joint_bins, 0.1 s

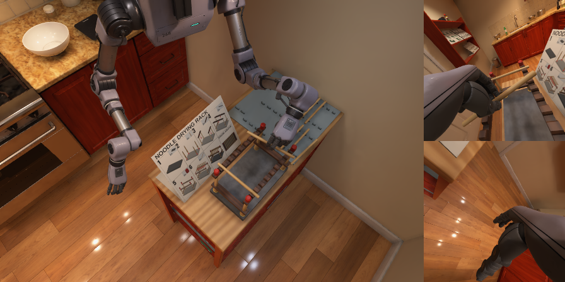R joints -17 23 97 -5 -69 0, 299 -494 45, -40 -46 -79, 91 -8 -41, 96, tips 15 -12 123, 26 105 124, 5 106 125, -16 106 122, -40 102 103. L joints 31 0 94 44 -96 -36, 583 124 291, -1 -27 -96, -56 80 -22, 6, tips 15 -36 124, 21 -58 125, 5 -57 126, -12 -42 56, -28 -39 51. Torso joints 692. Base. Camera 933 -335 1204, -44 25 -86, 48 88 0

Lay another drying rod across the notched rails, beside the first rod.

128 128 128 128 128 128 255 128 128 128 128 128 128 128 128 128 128 128 128 128 128 128 131 119 118 125 133 114 0 128 128 128 128 128 128 128 128 128 128 128 128 128 128 128 128 128 128 128
